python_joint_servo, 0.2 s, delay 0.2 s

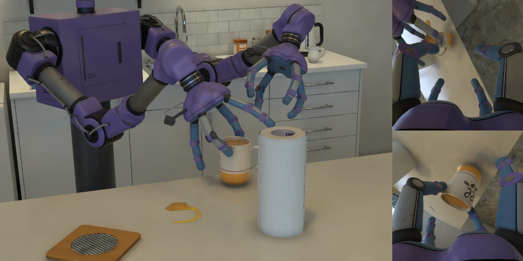R joints 50 -8 82 47 -122 -63, 805 -140 1134, 54 21 -81, -36 93 0, 73, tips 0 -48 178, 116 0 177, -1 45 178, -116 0 177. L joints 67 -3 58 93 -141 53, 775 62 1200, 13 -61 -78, -90 26 -36, 120, tips 0 70 178, 70 0 179, 0 -70 179, -70 0 179. Camera 1782 -1286 1633, -67 69 -29, 72 69 -2
right.servo_j([0.879, -0.138, 1.435, 0.814, -2.133, -1.091])
right.gripper.move(0.073)
right.move_thumb(0.000, -0.048, 0.178)
right.move_index(0.116, 0.000, 0.177)
right.move_middle(-0.001, 0.045, 0.178)
right.move_ring(-0.116, 0.000, 0.177)
left.servo_j([1.177, -0.053, 1.012, 1.623, -2.453, 0.922])
left.gripper.move(0.120)
left.move_thumb(0.000, 0.070, 0.178)
left.move_index(0.070, 0.000, 0.179)
left.move_middle(0.000, -0.070, 0.179)
left.move_ring(-0.070, 0.000, 0.179)

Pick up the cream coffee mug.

right.servo_j([0.863, -0.136, 1.446, 0.807, -2.110, -1.104])
right.gripper.move(0.058)
right.move_thumb(0.000, -0.019, 0.166)
right.move_index(0.116, 0.000, 0.176)
right.move_middle(-0.003, 0.004, 0.158)
right.move_ring(-0.116, 0.000, 0.176)
left.servo_j([1.177, -0.053, 1.013, 1.625, -2.454, 0.923])
